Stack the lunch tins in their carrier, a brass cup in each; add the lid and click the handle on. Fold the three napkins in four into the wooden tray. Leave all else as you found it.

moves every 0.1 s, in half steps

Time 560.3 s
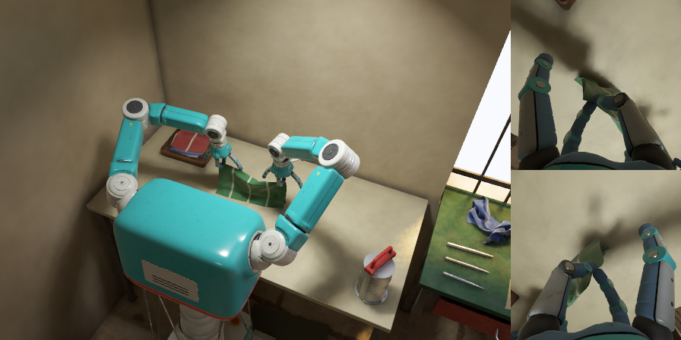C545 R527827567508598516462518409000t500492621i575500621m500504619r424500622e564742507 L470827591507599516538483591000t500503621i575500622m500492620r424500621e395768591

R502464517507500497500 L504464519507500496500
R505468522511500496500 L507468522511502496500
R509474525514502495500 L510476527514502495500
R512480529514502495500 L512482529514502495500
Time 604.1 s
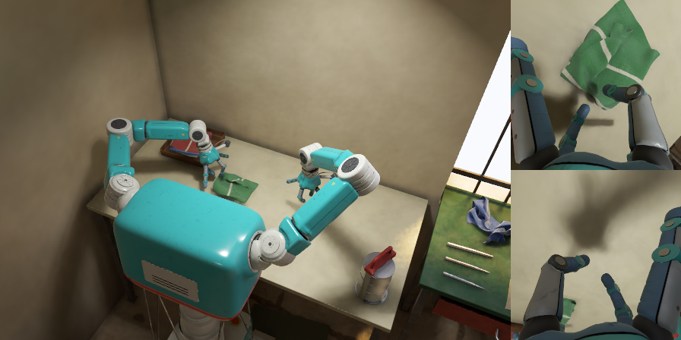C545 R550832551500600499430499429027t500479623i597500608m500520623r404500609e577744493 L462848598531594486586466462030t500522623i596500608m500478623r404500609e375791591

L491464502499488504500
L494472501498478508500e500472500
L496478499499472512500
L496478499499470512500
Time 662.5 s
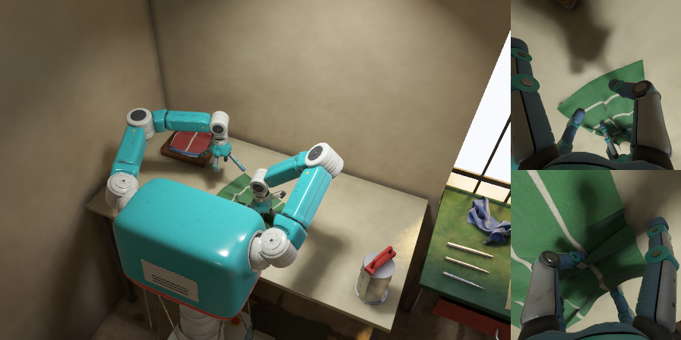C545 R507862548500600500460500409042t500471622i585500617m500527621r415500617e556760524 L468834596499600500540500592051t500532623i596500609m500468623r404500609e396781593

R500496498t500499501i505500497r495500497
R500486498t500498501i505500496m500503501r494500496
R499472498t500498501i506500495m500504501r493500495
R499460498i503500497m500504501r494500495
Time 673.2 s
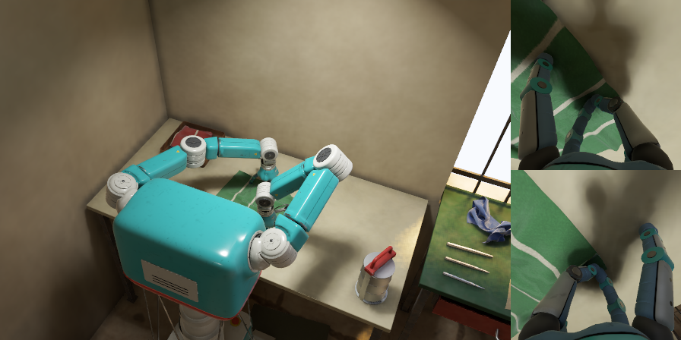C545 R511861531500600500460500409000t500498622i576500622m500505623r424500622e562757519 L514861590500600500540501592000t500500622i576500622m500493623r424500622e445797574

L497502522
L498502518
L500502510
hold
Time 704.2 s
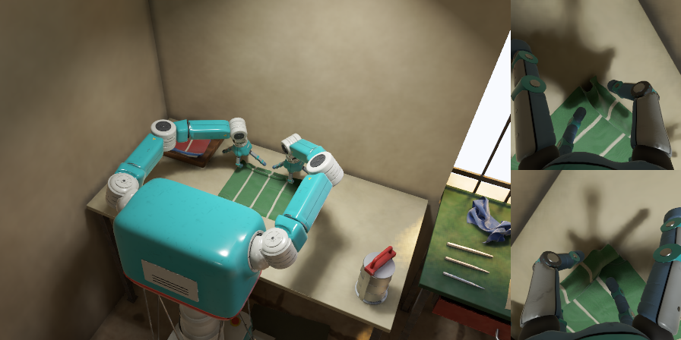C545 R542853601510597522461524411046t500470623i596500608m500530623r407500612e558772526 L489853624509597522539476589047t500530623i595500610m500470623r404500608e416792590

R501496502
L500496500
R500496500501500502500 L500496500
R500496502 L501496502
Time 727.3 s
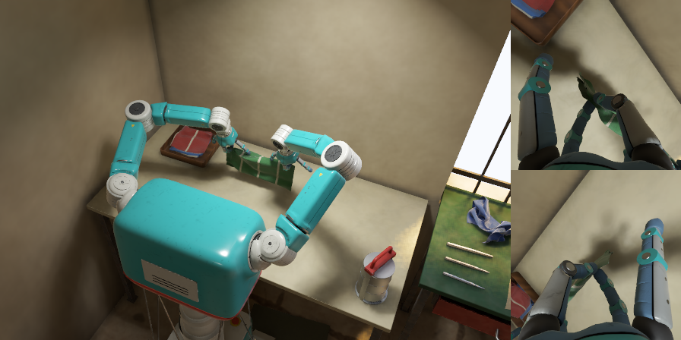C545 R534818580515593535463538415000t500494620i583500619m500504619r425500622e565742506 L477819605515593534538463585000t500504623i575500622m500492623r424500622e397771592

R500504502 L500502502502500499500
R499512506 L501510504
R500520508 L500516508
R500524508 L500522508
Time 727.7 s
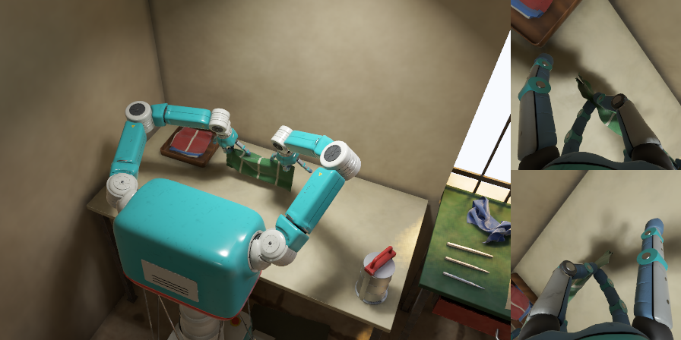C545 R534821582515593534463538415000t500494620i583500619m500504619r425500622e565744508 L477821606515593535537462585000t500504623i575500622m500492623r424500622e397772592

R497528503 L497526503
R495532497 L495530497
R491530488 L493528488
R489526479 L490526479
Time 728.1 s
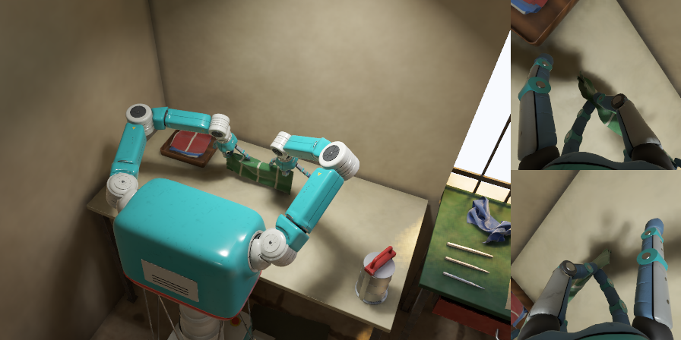C545 R533828581515593534463538415000t500494620i583500619m500504619r425500622e565747510 L477828606515593535537462585000t500504623i575500622m500492623r424500622e396776593

R489526475 L489526475
R489526475 L489526475
R489524475e495498503 L489524475500500498500
R487522474502500500500e495498503 L487522474502500499500
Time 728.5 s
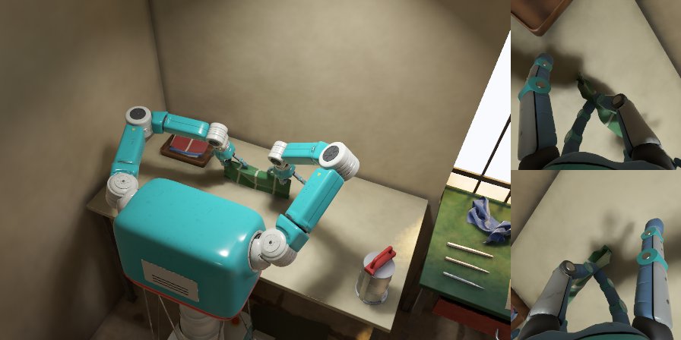C545 R531834576515593534463537415000t500494620i583500619m500504619r425500622e565747511 L474834601516592535537462585000t500504623i575500622m500492623r424500622e395779593

R488520473 L488522473
R488522473502500499500 L490522473
R490522473 L490522473502500499500
R488522473 L488522473
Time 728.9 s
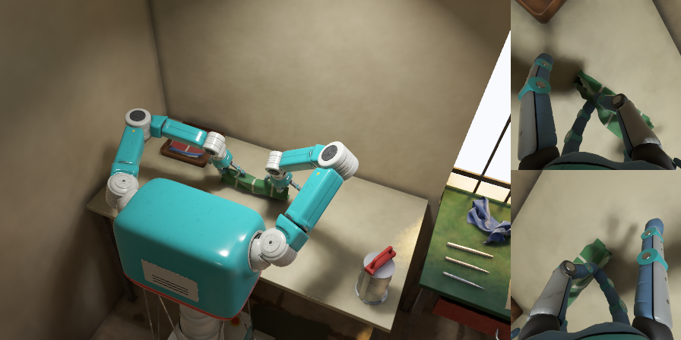C545 R528840571516592536463539416000t500494620i583500619m500504619r425500622e564748512 L472840596516592536537460584000t500504623i575500622m500492623r424500622e394782593

R488522473502500500500 L488522473
R488522473502500499500 L488522473
R488522473502500499500 L488522473502500499500e500508500
R488522473 L488522471
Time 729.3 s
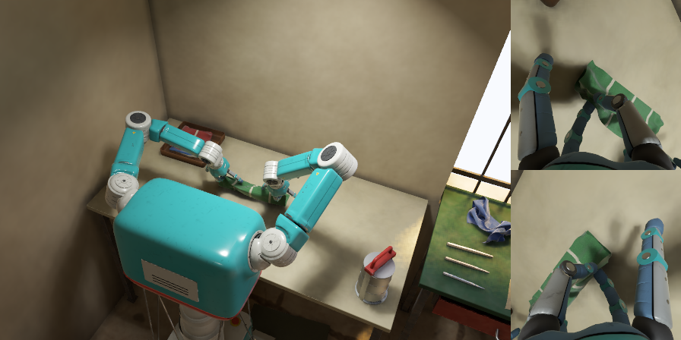C545 R526845565516591537463540416000t500494620i583500619m500504619r425500622e564750513 L469845590517591537537459583000t500504623i575500622m500492623r424500622e393784594

R488520473502500499500 L488520471502500499500
R488520473e493510511 L488522473
R486520472502500500500e493512511 L488522473502500500500
R488520471502500500500e495516511 L488520471502500500500
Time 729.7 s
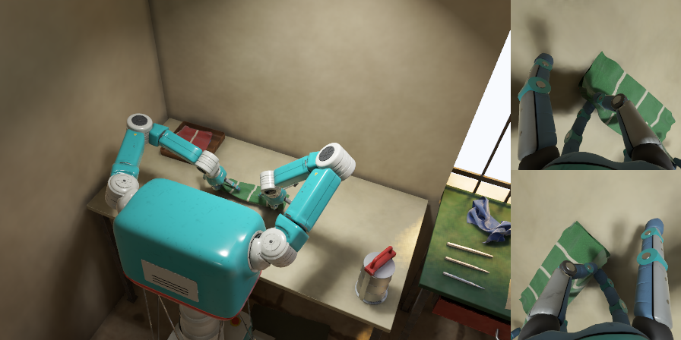C545 R523850559517591538463542417000t500494620i583500619m500504620r425500622e563753516 L467851584517591539537458583000t500504623i575500622m500492623r424500622e394788594

R488520471502500499500 L488520471502500499500
R488520473502500499500 L486520470502500499500
R486518470504500499500 L486518470504500499500
R487516468 L488516471504500499500
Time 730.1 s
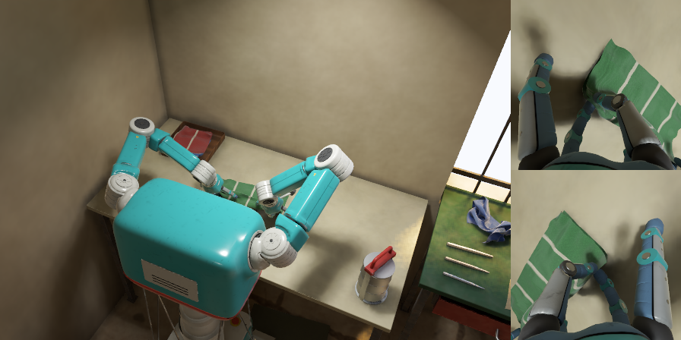C545 R520855553517590540464544418000t500494620i583500619m500504620r425500622e563757518 L464855578518589541536455582000t500504623i575500622m500492623r424500622e395792593

R486512470504500499500 L488512471502500499500
R487508474505500497500e489512514 L487508474502500499500
R492506480e487508511 L490506479504500499500
R495502486m500478482 L493504484
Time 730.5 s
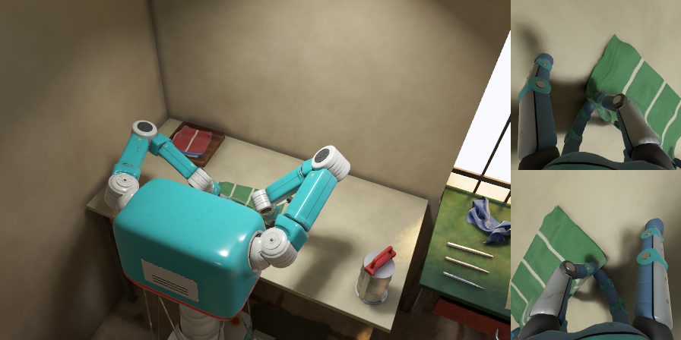C545 R518858548519589542464546419000t500494620i583500619m500505620r425500622e561760521 L462858573519588543536453581000t500504623i575500622m500492623r424500622e396795593

R496500493
L499498498
hold
hold
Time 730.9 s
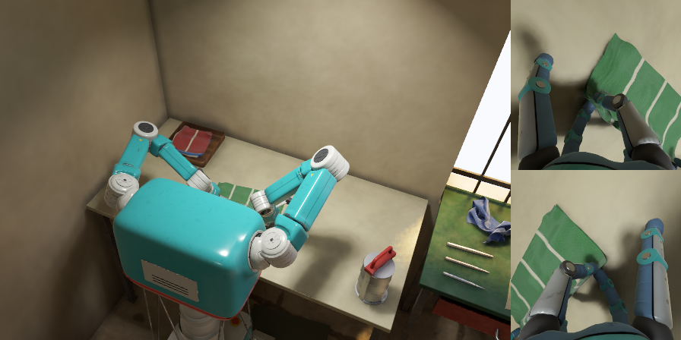C545 R517858547519589542464546419000t500494620i583500619m500505620r425500622e561761521 L461858572519588543536453581000t500504623i575500622m500492623r424500622e396796593

hold
Rt500514490i503500498m500481485r498500499 Lt500482486i502500499m500527479r498500499
Rt500503497i504500497m500494495r491500495 Lt500495494i510500495m500513491r490500495
R500498498t500490502i508500494m500510502r485500492 Lt500510499i515500492m500494499r488500493
Rt500486503i513500490m500516504r484500490 Lt500515501m500487501r484500489
Rt500486503m500517504r487500491 Lt500516501i510500493m500484502r488500491
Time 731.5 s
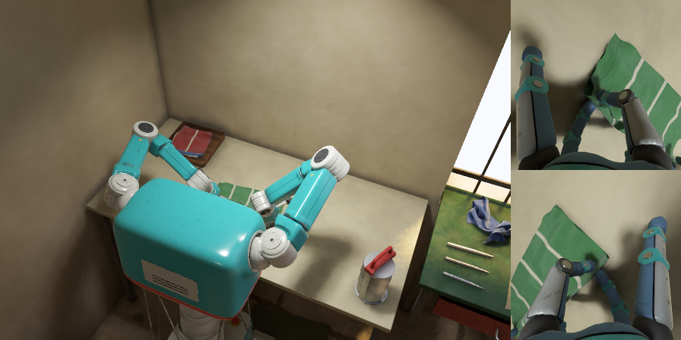C545 R518858547519589542464546419011t500486622i587500616m500511621r411500614e561761521 L461858572519588543536453581010t500513622i588500615m500489621r413500616e396796593

Rt500492501m500511502r495500495 Lt500509501i507500495m500489502
Rt500498500i503500497m500504501r495500495 Lt500503500m500496501r495500496
Ri502500498r497500497 Li503500497
Ri501500499 Lt500499500i503500497
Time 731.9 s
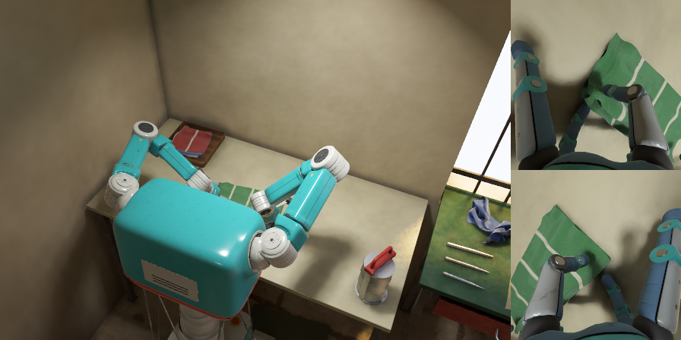C545 R518858547519589542464546419028t500479623i595500609m500521623r405500609e561761521 L461858572519588543536453581029t500522623i593500611m500479623r404500609e396796593

hold
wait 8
R499492496 L499494496
R497488493 L497488493
R496482491 L496482491
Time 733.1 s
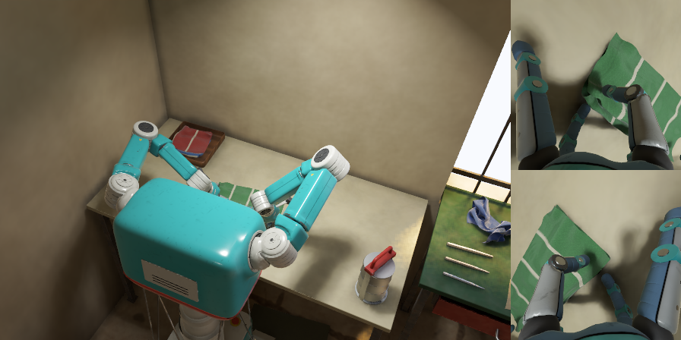C545 R517857546519589542464546419028t500479623i596500608m500521623r404500608e561760521 L461857571519588543536453581028t500521623i593500612m500479623r404500609e397796593

R494478488 L494478488
R494476488 L494476488
R495474486 L493476488
R494474488 L495476486e506484501
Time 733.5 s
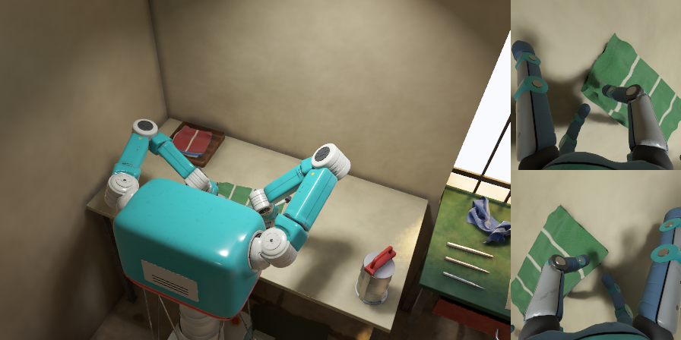C545 R516853544519589542464546419028t500479623i596500608m500521623r404500608e561757519 L460853569519588543536453581028t500521623i593500612m500479623r404500609e397793593

R494476488e491480494 L495474486e508482502
R494476488e491478494 L495476486e506484501
R493476486 L494476488
R494482488 L496482491
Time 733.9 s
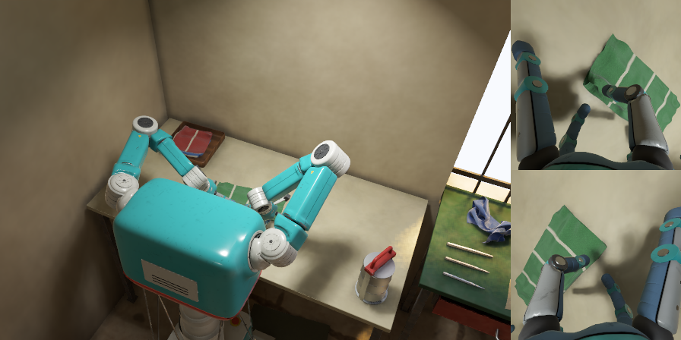C545 R515848542519589542464546419028t500479623i596500608m500521623r404500608e560752518 L459848567519588543536453581028t500521623i593500612m500479623r404500609e398790593

R497488493 L497488493
hold
hold
hold
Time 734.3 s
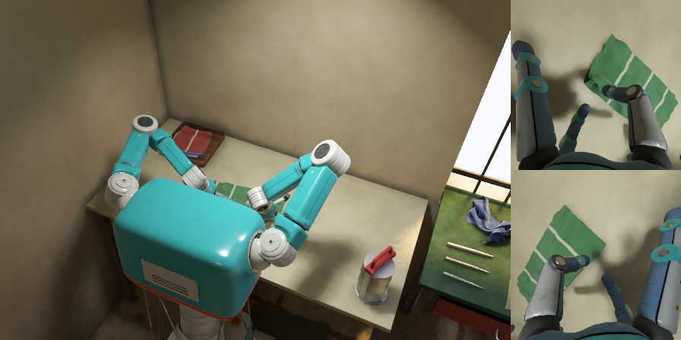C545 R515847541519589542464546419028t500479623i596500608m500521623r404500608e560751517 L459847566519588543536453581028t500521623i593500612m500479623r404500609e398789593

R504494501t500492500m500508500 L504494499500506502500t500509500m500492500
R510488502498500501500t500489500m500511500 L510490500497512505500t500510500m500490500
R515484506493500503500 L516486504494516509500
R519482507489500504500 L518484504491522510500
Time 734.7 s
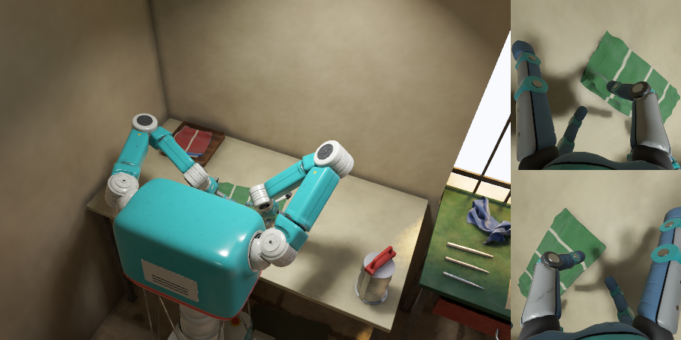C545 R517845542518590540464544418046t500470623i596500608m500529623r404500608e562749514 L461846566519590540544456579045t500530623i593500612m500471623r404500609e398787593

R523480507488500506500 L522484503491526512500
R525478508488500506500 L524482504492528515500
R525478508488500506500 L524482504492528515500
R522478509488500506500 L524482504491528514500
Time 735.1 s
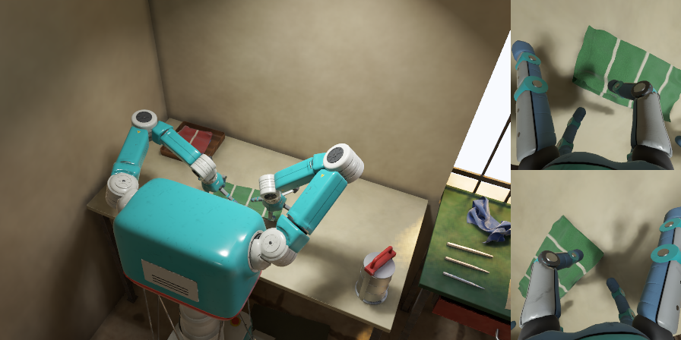C545 R522841543514594532462535414050t500468623i596500608m500532623r404500608e568746506 L466842567516594530563467570048t500531623i593500612m500469623r404500609e400782593

R522478509489500504500 L523482505491528514500
R525478508489500504500e513486472 L523484505491528514500
R527478508488500506500 L524486504491528514500
R527480506488500506500 L526488504491528514500
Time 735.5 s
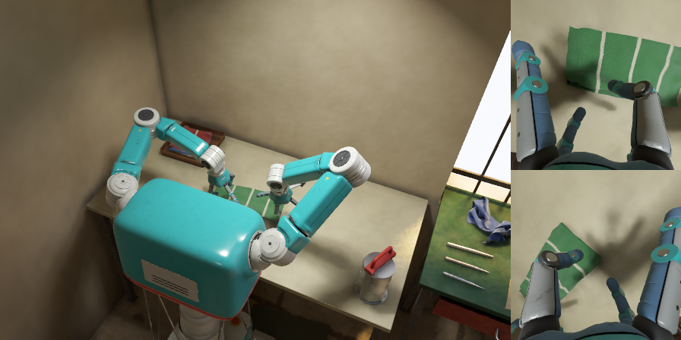C545 R527837546510597524461526412050t500468623i596500608m500532623r404500608e572743500 L471840568511597520580480557048t500531623i593500612m500469623r404500609e403780593

R525484506489500504500 L526490504493530511500
R523488505491500502500 L525494506494530509500
R522488503491500502500 L525496506494532507500
R524488502491500504500 L526498504497532505500
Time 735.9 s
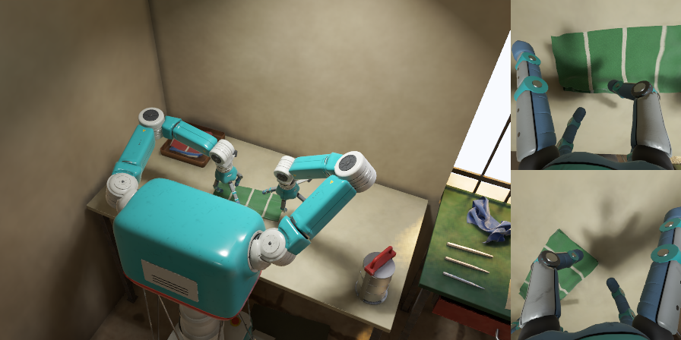C545 R533834547507598517460518410050t500468623i596500608m500532623r404500608e575744496 L477839569507599513592489538048t500531623i593500612m500469623r404500609e408779592

R524490504493500504500 L526500504497532503500
R524492504493500503500 L525502506495532503500
R522492501493500503500 L525502506495532505500
R524492502493500503500 L526502504497532505500
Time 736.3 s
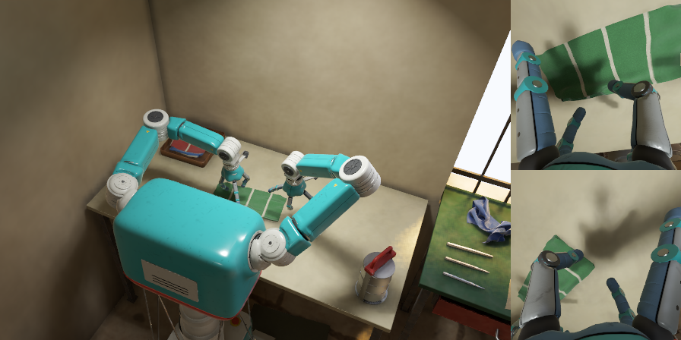C545 R538833547505599511460512409050t500468623i596500608m500532623r404500608e578745493 L483839571506600508599493515048t500531623i593500612m500469623r404500609e412781591

R526492504493500503500 L528502504497532505500
R524492504493500503500 L525504506495532505500
R524492504493502503500 L525504506495532505500
R522492501493500503500 L526504504497532503500
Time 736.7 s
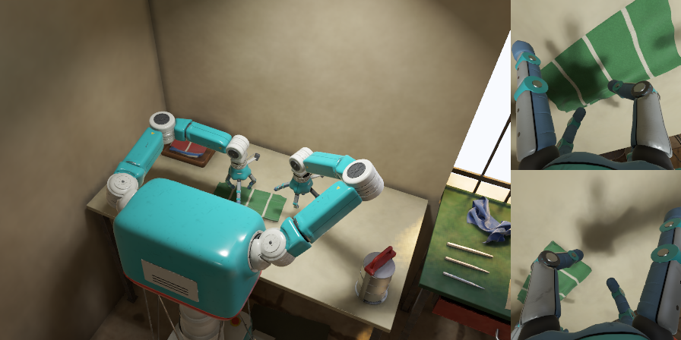C545 R544832548502600506459506409050t500468623i596500608m500532623r404500608e580747491 L488841572503600503600497491048t500531623i593500612m500469623r404500609e418782590

R522494501491500504500 L524504504497532503500
R520494503493500503500 L519508505497530503500
R523494505496500501500 L516520504497520503500
R525494506 L512528501498510501500
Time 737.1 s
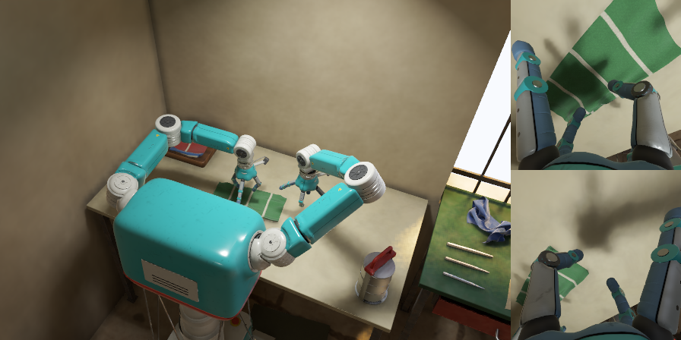C545 R549831549500600501460501409050t500468623i596500608m500532623r404500608e581748490 L493844573500600500596500470048t500531623i593500612m500469623r404500609e423785588

R521496505 L508528500500504500500
R514498503 L502522499
L499510498
hold
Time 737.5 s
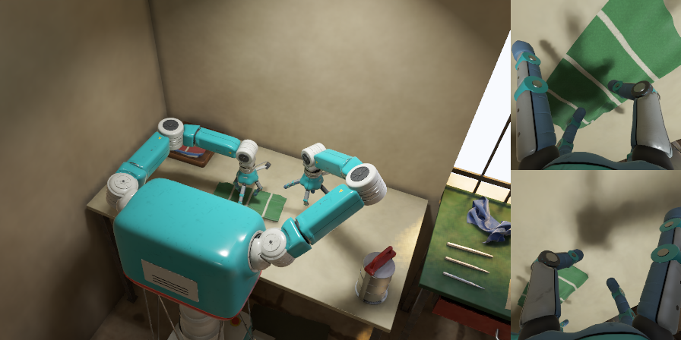C545 R552831550500600501459501409050t500468623i596500608m500532623r404500608e582749489 L494849573500600500595500469048t500531623i593500612m500469623r404500609e424788588

hold
L500502500
L500508500
L500516498
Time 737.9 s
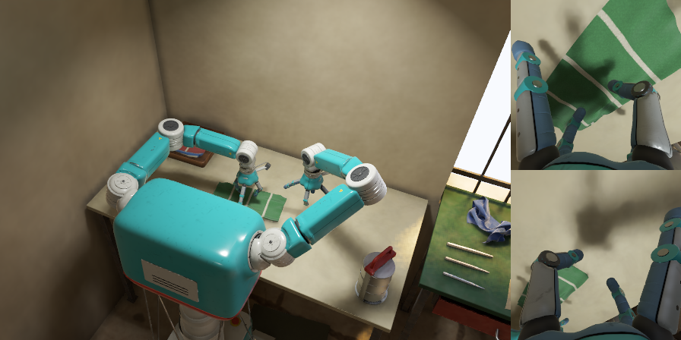C545 R552831550500600501460501409050t500468623i596500608m500532623r404500608e582749489 L494850573500600500595500469048t500531623i593500612m500469623r404500609e424788588

L500522498500498500500
L500524498
L499522498
L500522498
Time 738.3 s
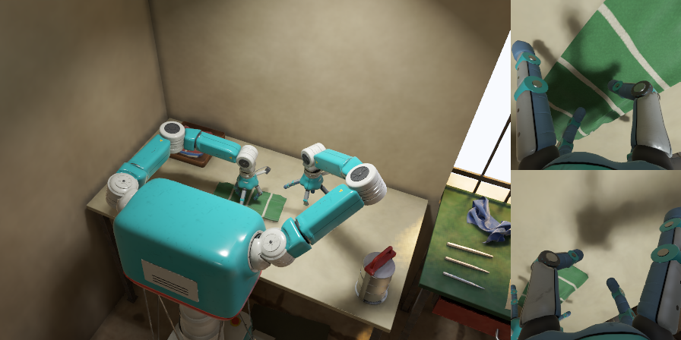C545 R552831550500600501460501409050t500468623i596500608m500532623r404500608e582749489 L494856573500600500595500470048t500531623i593500612m500469623r404500609e424791587

L500522498500498500500
R500496498 L500516498
L500508498
L500502498
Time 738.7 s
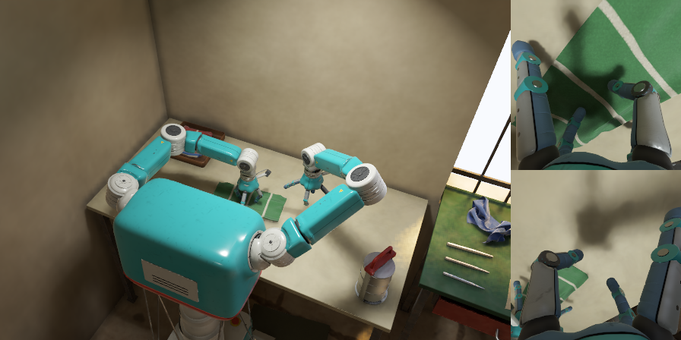C545 R552831550500600501460501409050t500468623i596500608m500532623r404500608e582749489 L495860573500600500596500470048t500531623i593500612m500469623r404500609e425794587

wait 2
L499498498
L499500498
L498502500
L500504500
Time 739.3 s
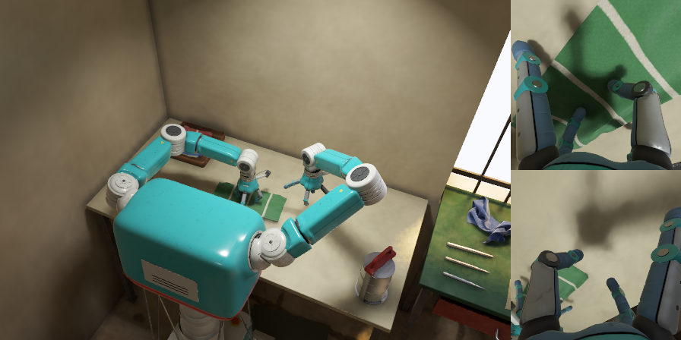C545 R552831550500600501460501409050t500468623i596500608m500532623r404500608e582749489 L494860573500600500595500470048t500531623i593500612m500469623r404500609e425794587

L500504500
L500502498
L500504498
hold
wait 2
